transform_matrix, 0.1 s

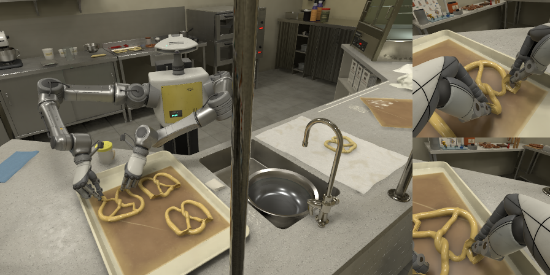R 565 -442 941, 23 41 -88, 88 -48 0, 0, tips 17 41 135, 18 57 136, 7 47 74, -11 44 66. L 533 -348 941, -6 -47 -88, -99 13 0, 0, tips 17 -41 135, 18 -57 136, 7 -47 74, -11 -45 65. Base. Camera 1489 -240 1670, -84 22 -49, 27 96 -3
right matrix: 0.418 0.880 0.228 0.565 0.777 -0.476 0.412 -0.442 0.471 0.005 -0.882 0.941; gripper: 0.000; thumb: 0.017 0.041 0.135; index: 0.018 0.057 0.136; middle: 0.007 0.047 0.074; ring: -0.011 0.044 0.066
left matrix: -0.113 -0.992 -0.058 0.533 -0.875 0.128 -0.468 -0.348 0.471 -0.002 -0.882 0.941; gripper: 0.000; thumb: 0.017 -0.041 0.135; index: 0.018 -0.057 0.136; middle: 0.007 -0.047 0.074; ring: -0.011 -0.045 0.065
base: 0.000 0.000 0.000

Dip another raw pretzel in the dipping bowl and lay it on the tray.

right matrix: 0.419 0.880 0.224 0.546 0.777 -0.475 0.413 -0.449 0.469 0.001 -0.883 0.923; thumb: 0.017 0.047 0.133; index: 0.019 0.050 0.134
left matrix: -0.114 -0.992 -0.061 0.515 -0.874 0.129 -0.468 -0.355 0.472 0.001 -0.882 0.923; thumb: 0.018 -0.049 0.133; index: 0.019 -0.050 0.134; ring: -0.011 -0.045 0.066
base: 0.000 0.000 -0.001
